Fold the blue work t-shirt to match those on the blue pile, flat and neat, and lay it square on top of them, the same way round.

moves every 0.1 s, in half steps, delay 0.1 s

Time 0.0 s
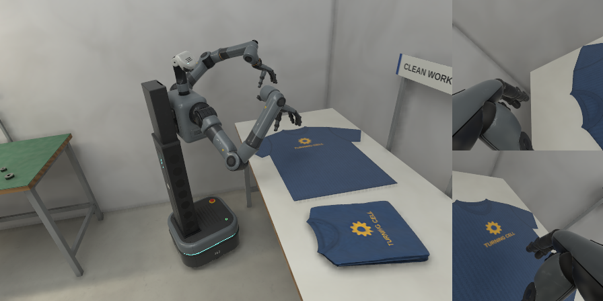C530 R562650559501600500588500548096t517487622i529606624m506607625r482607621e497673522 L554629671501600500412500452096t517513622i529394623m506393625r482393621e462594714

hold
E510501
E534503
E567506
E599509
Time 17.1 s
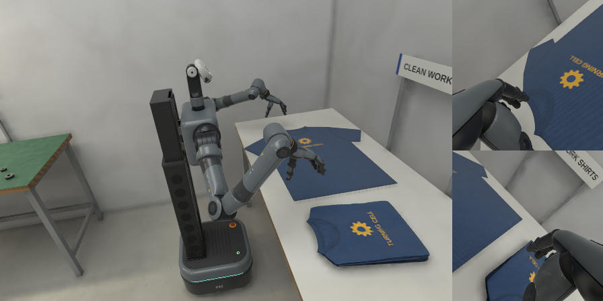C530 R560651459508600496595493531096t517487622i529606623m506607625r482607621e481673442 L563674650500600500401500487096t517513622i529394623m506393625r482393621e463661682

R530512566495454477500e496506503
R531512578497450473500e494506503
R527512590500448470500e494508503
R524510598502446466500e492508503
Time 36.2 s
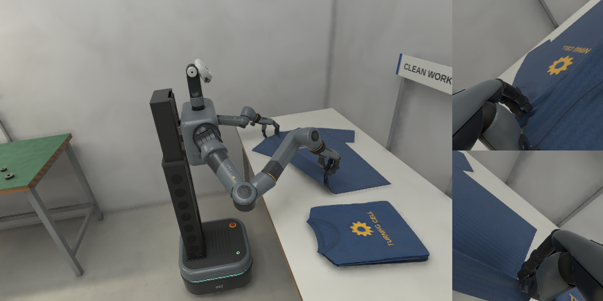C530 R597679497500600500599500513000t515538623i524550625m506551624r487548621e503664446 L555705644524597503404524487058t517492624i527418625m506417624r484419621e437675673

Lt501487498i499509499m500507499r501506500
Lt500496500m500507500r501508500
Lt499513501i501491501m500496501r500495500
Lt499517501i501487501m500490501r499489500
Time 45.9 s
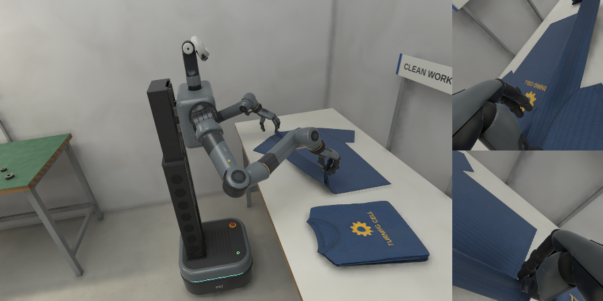C530 R597679497500600500599500513000t515538623i524550625m506551624r487548621e496647447 L550685620510599504405508530058t517491624i527416625m506416625r484416621e443674650

L482532484495512509500e497452560
L483528490495508509500e498458548
L484522496495506507500e498466536
L488514497497504506500e499476524
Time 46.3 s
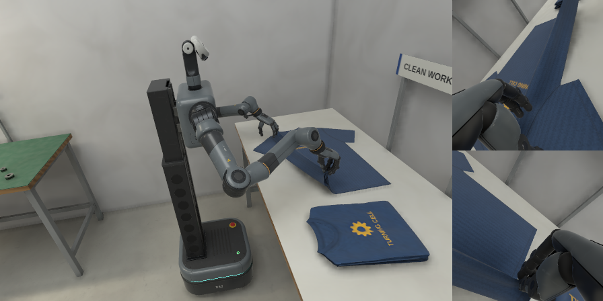C530 R597679497500600500599500513000t515538623i524550625m506551624r487548621e496647447 L546692617503600501407503537058t517491624i527416625m506416625r484416621e443663663

L494508497498502504500e501488512
hold
hold
hold
hold
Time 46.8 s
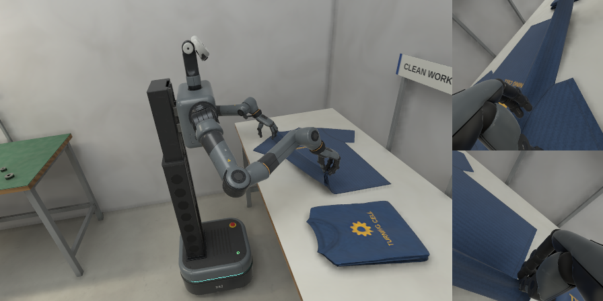C530 R597679497500600500599500513000t515538623i524550625m506551624r487548621e496647447 L545694616501600499408501538058t517491624i527416625m506416625r484416621e443660667

R492502499 L498504500
R486506498500500498500 L498510500
R480508496 L500516500
R476510495500500496500 L500518500
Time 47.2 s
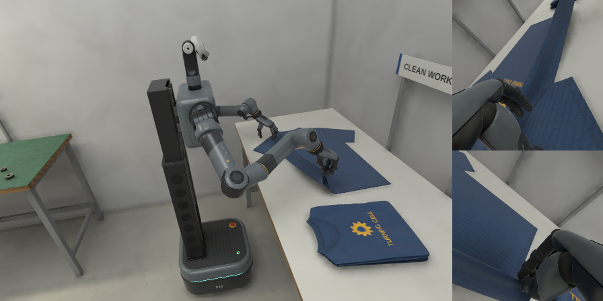C530 R595680497501600500599499513000t515538623i524550625m506551624r487548621e495647446 L544695616501600499408501539058t517491624i527416625m506416625r484416621e442660666

R474512497500500496500 L500520500
R474512497500500496500 L500520500
R474512499 L498522500
R472514499500500496500 L498522500
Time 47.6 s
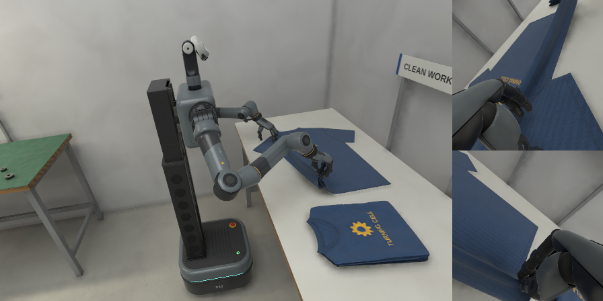C530 R589682497504600501599496513000t515538623i524550625m506551624r487548621e488648444 L545700617501600499408501539058t517491624i527416625m506416625r484416621e442661666

R472514497 L500522500
R472512497500500496500 L500522500
R474512497 L500520500
R476510499500500498500 L500518502
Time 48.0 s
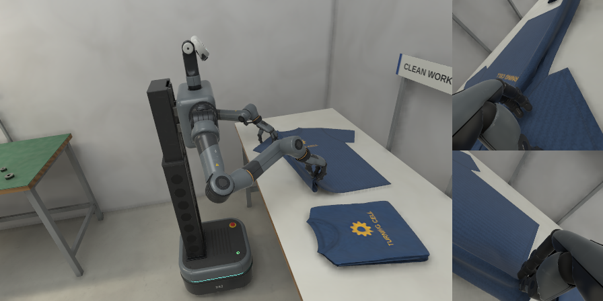C530 R583685496507600501599493513000t515538623i524550625m506551624r487548621e481649443 L544705616501600499408501539058t517491624i527416625m506416625r484416621e441662664

R480508498500500498500 L500516500
R484508498500500498500 L500512500
R490506499 L500506500
hold
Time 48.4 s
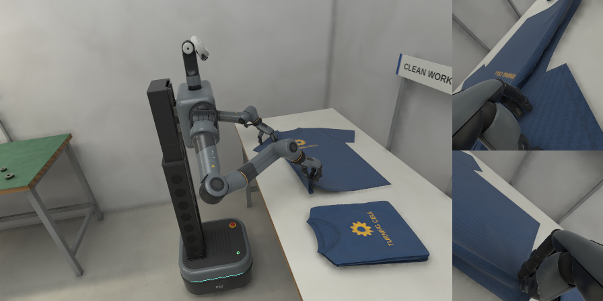C530 R579687496508600501599492513000t515538623i524550625m506551624r487548621e476649442 L545707617501600499408501539058t517491624i527416625m506416625r484416621e440663664

Lt500499500
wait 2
R500500498 Lt500497500i500502500m500503500r500503500
Lt500495500i500504500m500505500r500505500
Lt500495500i500504500m500505500
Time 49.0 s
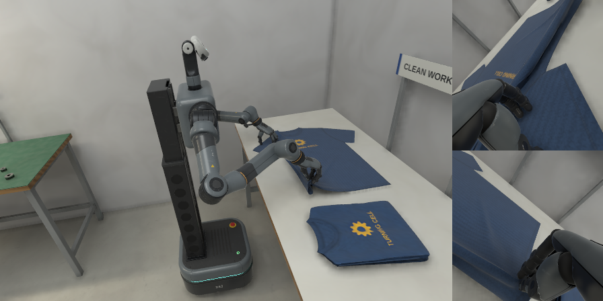C530 R579687496508600501599492513000t515538623i524550625m506551624r487548621e475649442 L545707617501600499408501539058t517491624i527417625m506417625r484416621e440663664

Lt500495500i500505500m500505500r500505500
Lt500495500i500505500m500505500r500505500
Li500505500m500505500r500505500
Lt500496500i499506500m500505500r500505500
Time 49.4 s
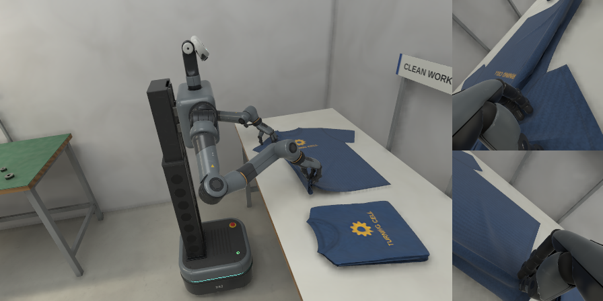C530 R579687495508600501599492513000t515538623i524550625m506551624r487548621e475649442 L545707617501600499408501539047t516486624i526422625m506423625r485423621e440663664

Lt501496500i499506500m500505500r500505500
Lt501496500i499506500m500505500r500505500
Lt500495500i499506500m500506500r500506500
Lt500495500i499506500m500506500r500506500
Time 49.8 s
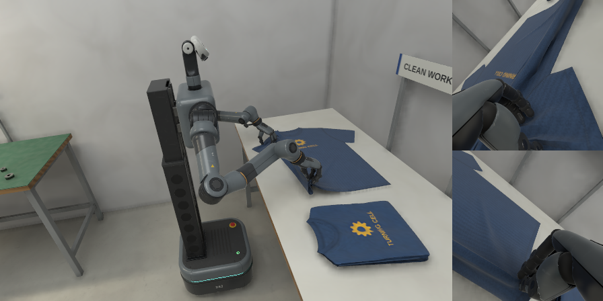C530 R579687495508600501599492513000t515538623i524550625m506551624r487548621e475649442 L545707617501600499408501539037t517482624i526429625m506429625r485429621e440663664

Lt500495500i499507500m500506500r501506500
Lt500495500i499507500m500506500r501506500
Lt500495500i499507500m500506500r501506500
R502500502 Lt500495500i499507500m500506500r501506500
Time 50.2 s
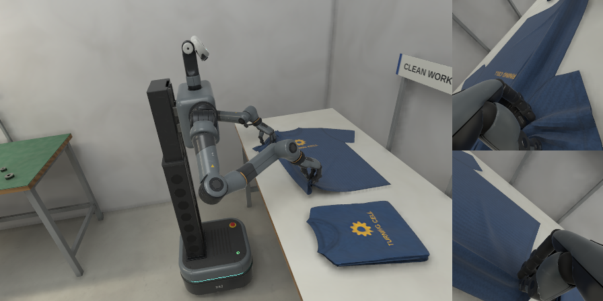C530 R579687495508600501599492513000t515538623i524550625m506551624r487548621e475649442 L545707617501600499408501539025t517478624i525437625m506436625r486436621e440663664

Lt500494500i499507500m500506500r501506500
R500500500 Lt500494500i499508499m500506500r501506500
Lt500494500i499508499m500506500r501506500
Lt500494500i499507499m500506500r501506499
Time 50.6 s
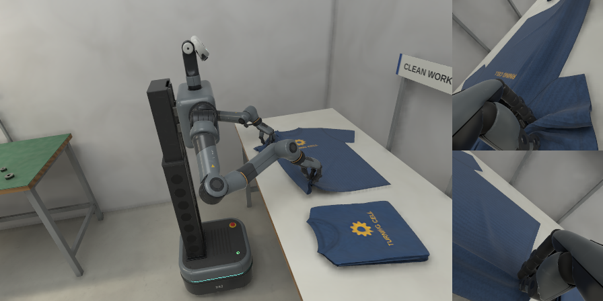C530 R579687496508600501599492513000t515538623i524550625m506551624r487548621e475650442 L545707617501600499408502539011t516472624i524445625m506443625r487444621e440663664

Lt501493500m500506500r501506499
Lt501492499m500507499r500505500
Li500503499m500503498
Lt502486496i499508497m500504497
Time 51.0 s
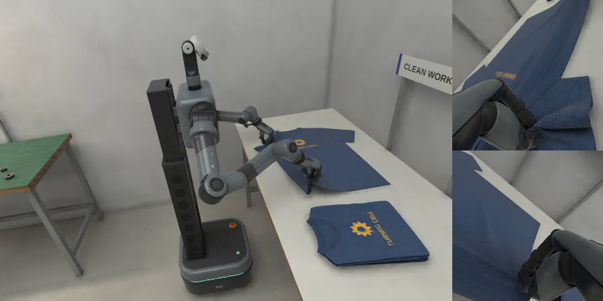C530 R579687496508600501599492513000t515538623i524550625m506551624r487548621e475650442 L545707617501600499408502539004t516469625i524449625m506449626r487451621e440663664

Lt502480494i499511496m500506497
Lt502479493i499512495
Lm500507497
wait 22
L500502500
L498498500
L498494500
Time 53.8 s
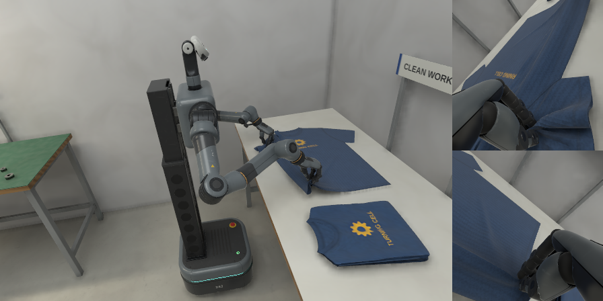C530 R579687496508600501599492513000t515538623i524550625m506551624r487548621e475650442 L545707617501600499408501539002t516468624i524450625m506449626r487452621e440663664

L498490500
L498488500
L498488500
L500488500
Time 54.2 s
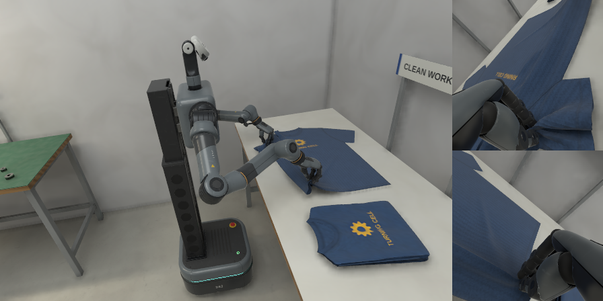C530 R579687496508600501599492513000t515538623i524550625m506551624r487548621e475650442 L544705616501600499408501538002t516468624i524450625m506449626r487452621e440662664

L500492500
L496496500
L490498499
L488498499
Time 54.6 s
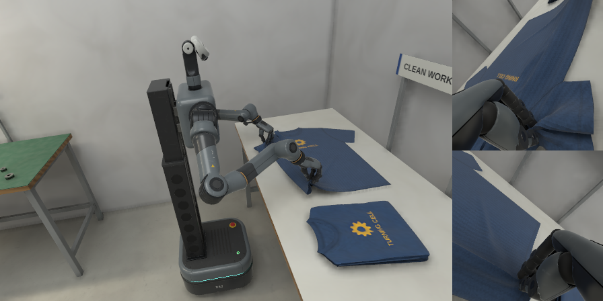C530 R579687496508600501599492513000t515538623i524550625m506551624r487548621e475650442 L544704616501600499408501538002t516468624i524450625m506449626r487452621e440662664

L486498498
L484500496
L484500496
L482500496
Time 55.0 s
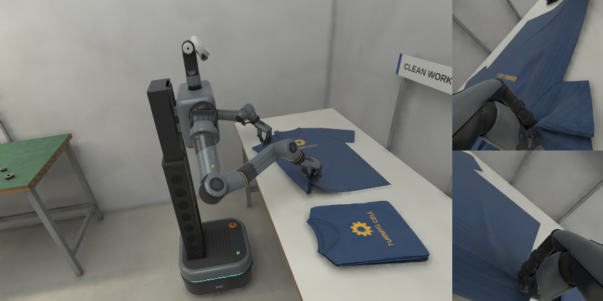C530 R579687496508600501599492513000t515538623i524550625m506551624r487548621e475650442 L541703616501600499408501538002t516468624i524450625m506449626r487452621e437661664

L480498496
L480498496
L481500494
L481498494
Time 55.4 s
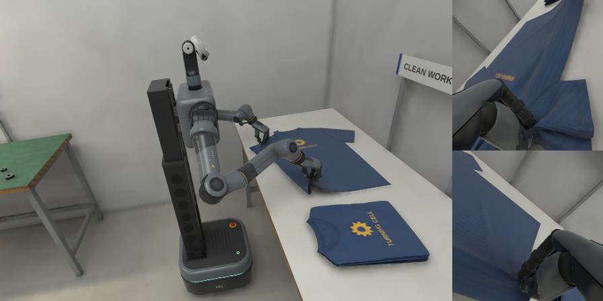C530 R579687496508600501599492513000t515538623i524550625m506551624r487548621e475650442 L537703615501600499408501538002t516468624i524450625m506449626r487452622e433660664

L481498494
R498498498 L481498494
L479500491
R498500498500500498500 L481498492
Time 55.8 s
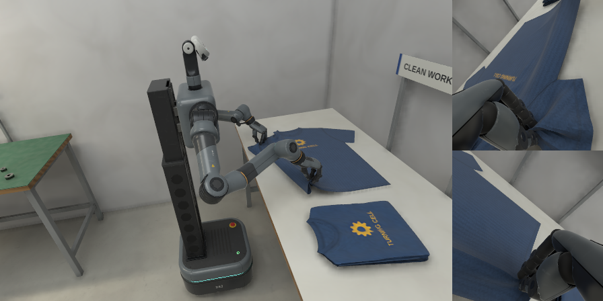C530 R579687496508600501599492513000t515538623i524550625m506551624r487548621e475649442 L533703615501600500408501539002t515468624i524450625m506448626r487451622e430659664

L481498492
L483498492
L485498490
hold
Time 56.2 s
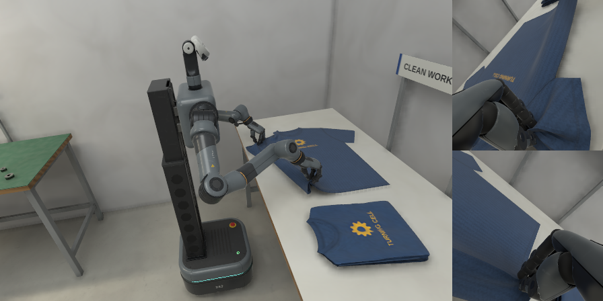C530 R579688496509600501599491513000t515538623i524550625m506551624r487548621e475650442 L531703615502600500408502539001t513466624i524451624m506447626r487451622e427657663

L491500491
hold
hold
hold
L499500496t506483495i499510496m500508496r500501499
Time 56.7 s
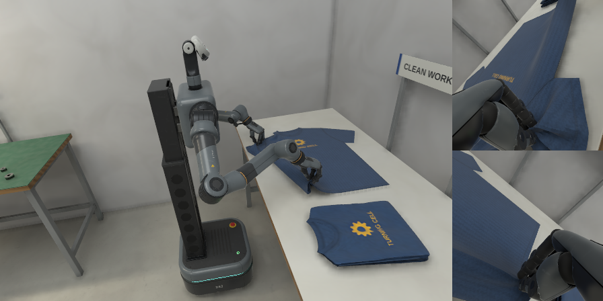C530 R579688496509600501599491513000t515538623i524550625m506551624r487548621e475650442 L530703614502600500408502539000t513465623i524451624m506447626r487451622e426657663

L504502499t505494498i500498500m500497499r499491501
L502502496t504516501i503473503m500477501r498477502
Lt504530501i504461501m500465500r496460500
Lt501531501i503469500m500473499r497469498
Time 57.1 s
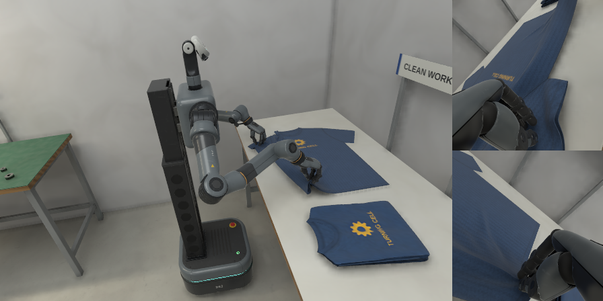C530 R579687496509600501599491513000t515538623i524550625m506551624r487548621e475650442 L531704614501600499408501539020t516471624i525436627m506434627r486436624e427657663

L500500502t500519499i502481497m500486498
R502500502 Lm500493498r499493498
L502498502t500503499m500495499
L504486500500498500500e501508494
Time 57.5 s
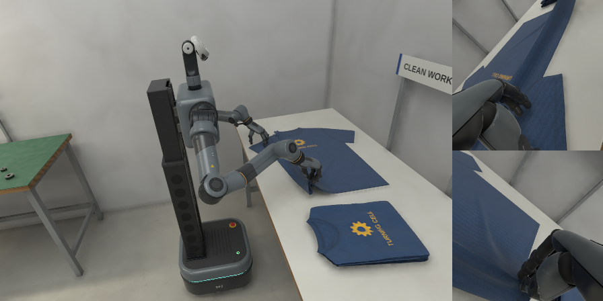C530 R579687496509600501599491513000t515538623i524550625m506551624r487548621e475650442 L530704614501600499408501539069t516496624i528410625m506411625r484410621e427657663

L508474501e492542451
L512474501502498498500e481596361
L508480503502496498500e487602313
L503484504e506568339
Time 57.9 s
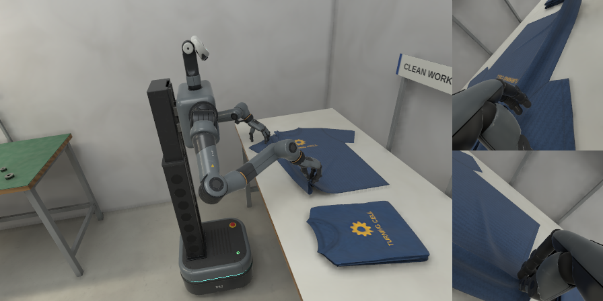C530 R579687496509600501599491513000t515538623i524550625m506551624r487548621e475650443 L532699615502600499407502537072t516497623i528409624m506409625r483408621e425668649

L503486504502498502500e520540384
R500498500 L509484507500496502500e527522441
L517480510500494502500e527512491
L522478517502490500500e531508512
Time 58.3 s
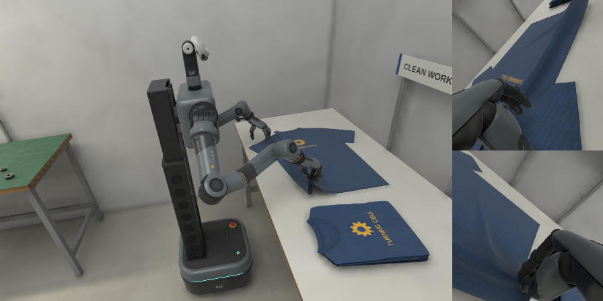C530 R579687495509600501599491513000t515538623i524550625m506551624r487548621e475650442 L534695616502600499406502534072t516497623i528409624m506409625r483408621e428678623

L525480525500486500500
L528484532500482500500
L532488538500480500500e535508510
L533490542500478500500e534506520
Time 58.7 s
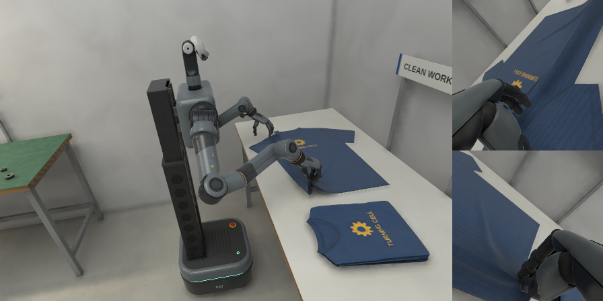C530 R579687495509600501599491513000t515538623i524550625m506551624r487548621e475650442 L540691622501600499403501523072t516497623i528409624m506409625r483408621e435680625

L535492547500478500500
L533496544500478500500e530502518
L529498540502480498500e524500519
L525502539502482498500e521500511
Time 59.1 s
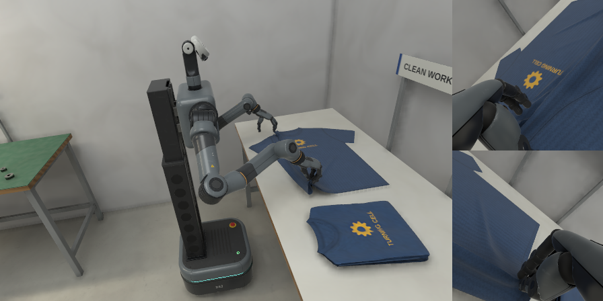C530 R579687496509600501599491513000t515538623i524550625m506551624r487548621e475650442 L547690632501600499400501507072t516497623i528409624m506409625r483408621e443681629

L524504537500482500500
L524506533500484500500
L520506531502486500500
L517508528502488500500
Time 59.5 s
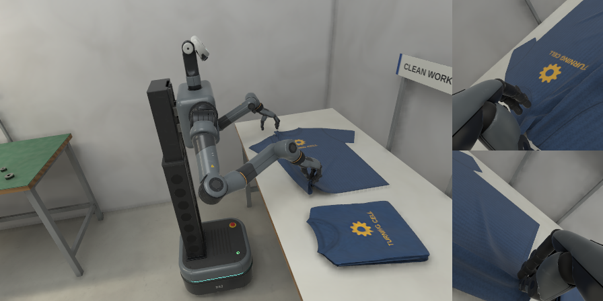C530 R579687495509600501599491513000t515538623i524550625m506551624r487548621e475650442 L552691640501600500400501494072t516497623i528409624m506409625r483408621e448682630

L515508526500488498500e513504492
L510504517500492498500
R500500500 L503502506
hold
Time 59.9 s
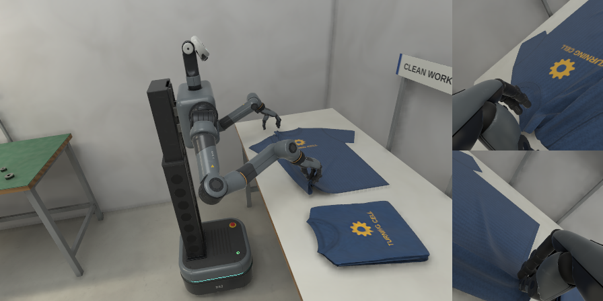C530 R579687496509600501599491513000t515538623i524550625m506551624r487548621e475650442 L555692644501600500401501487072t516497623i528409624m506409625r483408621e451682630

hold
L500500498t500498500i500502500m500501500r500501500
L508504497t500494500i499506500m500505500r501506500
L517512496e509498509
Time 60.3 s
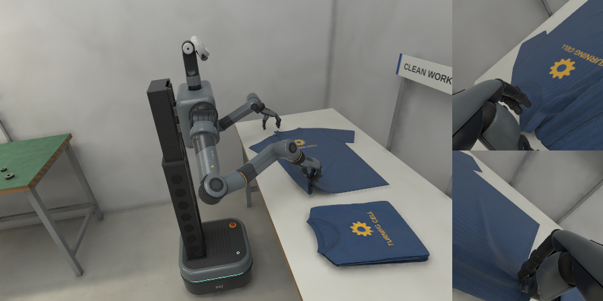C530 R579687496509600501599491513000t515538623i524550625m506551624r487548621e475650442 L555693644502600500401502487070t517497623i528410624m506410625r483409621e451682630

L521516496500500502500t500499500i500502500m500501500e513498508
L523520495t500494500i500503500m500501500
L525520495t500499500i500501500m500502500
L525518495500500500500
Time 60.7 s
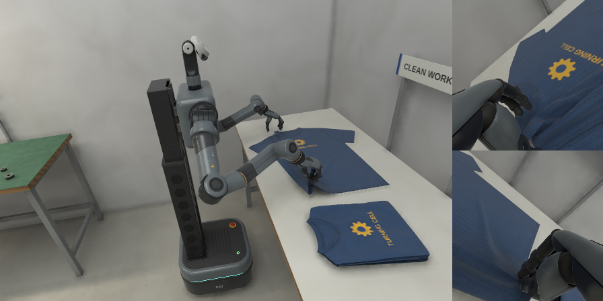C530 R579687496509600501599491513000t515538623i524550625m506551624r487548621e475650442 L560696643501600500401501487060t517491623i527415624m506413625r484414621e454682631

L521516495
L517514496
L508516499
L502516500500500500500
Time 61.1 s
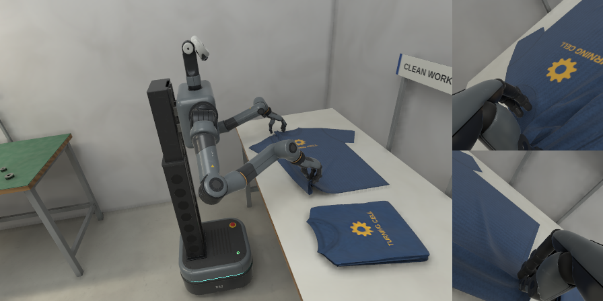C530 R579687496509600501599491513000t515538623i524550625m506551624r487548621e475650442 L565700642500600500401500487059t516491623i527415624m506415625r484414621e457682630

L500518500
L498518500
L498518500
L500516500
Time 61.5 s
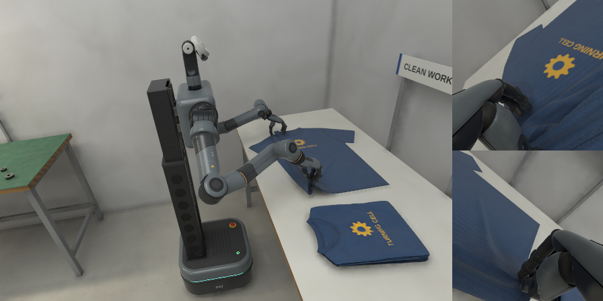C530 R579687496509600501599491513000t515538623i524550625m506551624r487548621e475650442 L564704642500600500401500487059t516491623i527415624m506415625r484414621e456682630

hold
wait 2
L500500500
hold
L500504500
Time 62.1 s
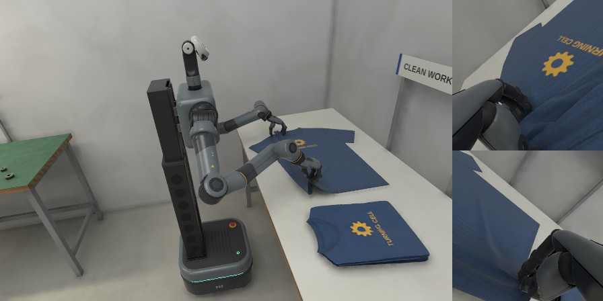C530 R579687496509600501599491513000t515538623i524550625m506551624r487548621e475650442 L565706642500600500401500487059t516491623i527415624m506415625r484414621e455682630

L500506500
L500508500
L500508500
L500506500
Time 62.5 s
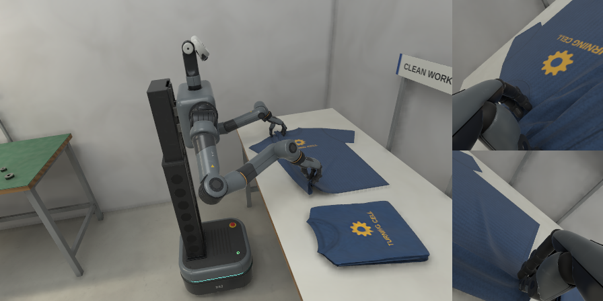C530 R579687496509600501599491513000t515538623i524550625m506551624r487548621e475650442 L565707642500600500401500487059t516491623i527415624m506415625r484414621e455682629

hold
hold
L498502500t500495500i499506500m500505500r500505500
L496502500
L496502500t500495500m500505500r500505500
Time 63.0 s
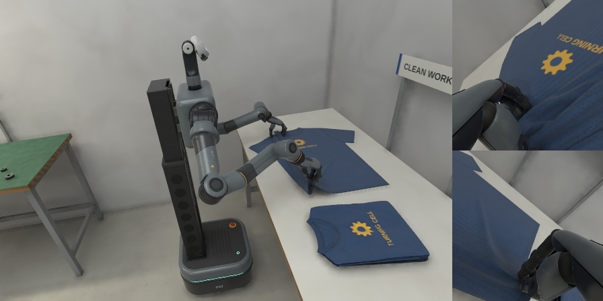C530 R579687496509600501599491513000t515538623i524550625m506551624r487548621e475650442 L565707642501600500401501487058t516491623i527417624m506416625r484415621e455682629

L496502500t500496500i500505500m500505500r500505500
L496502500t500496500i500505500m500505500r500505500
L494502501t500496500m500505500r500505500
Lt500496500i500505500m500505500r500505500
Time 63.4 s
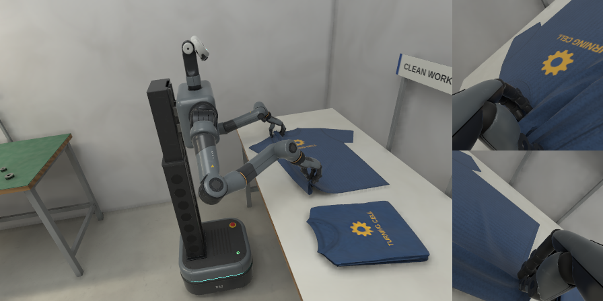C530 R579687495509600501599491513000t515538623i524550625m506551624r487548621e475650442 L564707642500600500401500487046t516486623i526423625m506422624r485422621e454682629

L496502501t500496500m500505500r500505500
L496502500t500496500i500505500m500505500r500505500
L496502500t500496500i500505500m500505500r500504500
L496502500t500496500i500505500m500505500r500504500
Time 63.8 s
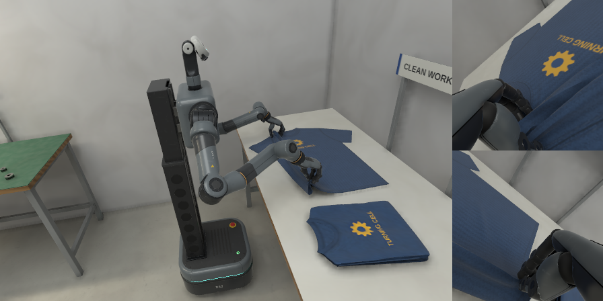C530 R579687495509600501599491513000t515538623i524550625m506551624r487548621e475650442 L563707642500600500401500487037t517481624i526428625m506428624r485428621e453682629

L496502500t500496500i500505500m500505500r500504500
L496502500t500495500i500505500m500505500r500504500
L496502500t500495500i500505500m500505500r500504500
L496502501t500495500i500505500m500505500r500504500
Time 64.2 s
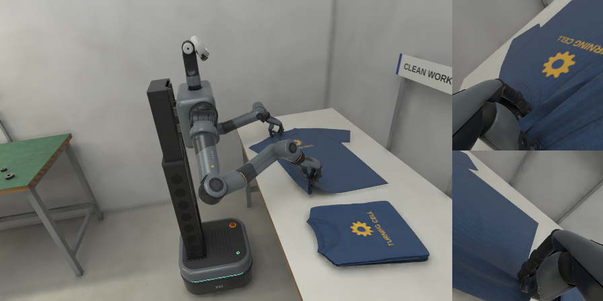C530 R579687495509600501599491513000t515538623i524550625m506551624r487548621e475650442 L562707642500600500401500487027t517478624i525434625m506434624r486433621e453682629

L496502501t500495500i499505500m500505500r500504500
L496502500t500494500i499506500m500505500r500504500
L496500500t500494500i499506500m500505500r500504500
Lt500494500i499506500m500505500r500504500
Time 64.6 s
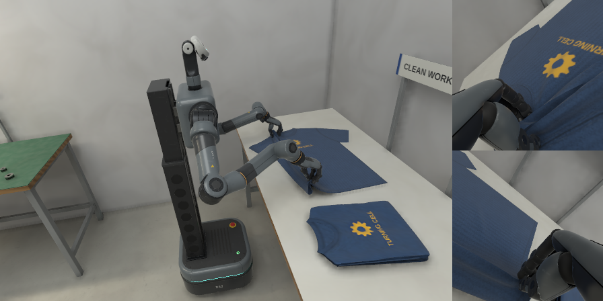C530 R579687495509600501599491513000t515538623i524550625m506551624r487548621e475650442 L561707642500600500401500487017t517473624i525439625m506439625r486438621e452682629

Lt500494500i499507500m500505500r500504500
Lt500493500i499508500m500505500r500504500
Lt500493499i499509498m500506499r500505500
Lt500491499m500506500r500505500
